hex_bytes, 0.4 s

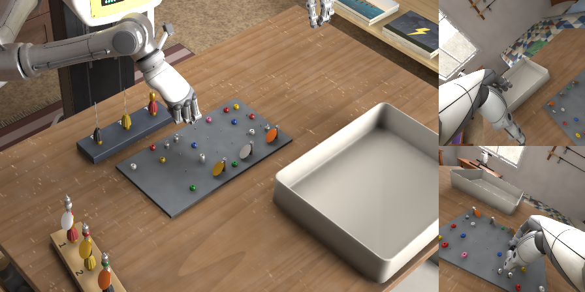R -28 1109 1243, 15 98 9, 66 -3 -75, 1, tips 18 39 122, 19 64 124, 7 48 72, -10 45 64. L 215 880 1365, 0 100 0, -56 0 83, 104, tips 9 10 133, 25 -112 135, 6 -113 135, -11 -113 131. Camera 1203, 3 69 72, 100 -5 0

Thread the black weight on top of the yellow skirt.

63646B524800800800FFF8008008008008008008008008008008008008057F9801800800800000800800800800800800800800800800800800
